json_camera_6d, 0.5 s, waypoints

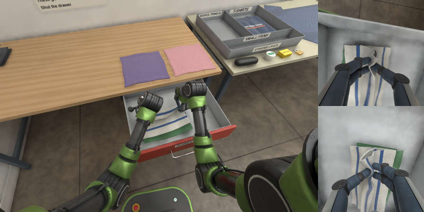R 120 7 863, 0 57 82, 50 71 -49, 1, tips 0 -8 142, 12 10 145, -12 10 145. L -82 64 825, -13 60 79, -34 -77 53, 0, tips 0 8 142, 12 -8 145, -12 -8 145. Base. Head -10 55. Camera 1472, 0 -57 -82
{"right": {"position": [0.120, 0.007, 0.863], "rotation": [0.867, -0.412, 0.280, 0.498, 0.713, -0.493], "gripper": 0.001, "thumb": [0.000, -0.008, 0.142], "index": [0.012, 0.010, 0.145], "middle": [-0.012, 0.010, 0.145]}, "left": {"position": [-0.082, 0.064, 0.825], "rotation": [-0.931, 0.204, -0.302, -0.342, -0.775, 0.532], "gripper": 0.000, "thumb": [0.000, 0.008, 0.142], "index": [0.012, -0.008, 0.145], "middle": [-0.012, -0.008, 0.145]}, "base": [0.000, 0.000, 0.000], "head": [-0.173, 0.959]}

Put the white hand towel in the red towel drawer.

{"right": {"position": [0.110, 0.010, 0.920], "rotation": [0.867, -0.394, 0.304, 0.497, 0.637, -0.589], "gripper": 0.000, "thumb": [0.000, 0.008, 0.133], "index": [0.012, -0.003, 0.138], "middle": [-0.012, -0.005, 0.138]}, "left": {"position": [-0.092, 0.065, 0.881], "rotation": [-0.935, 0.181, -0.305, -0.340, -0.700, 0.628], "gripper": 0.001, "thumb": [0.000, -0.010, 0.133], "index": [0.012, 0.006, 0.138], "middle": [-0.012, 0.007, 0.138]}, "base": [0.000, 0.000, 0.000], "head": [-0.172, 0.961]}
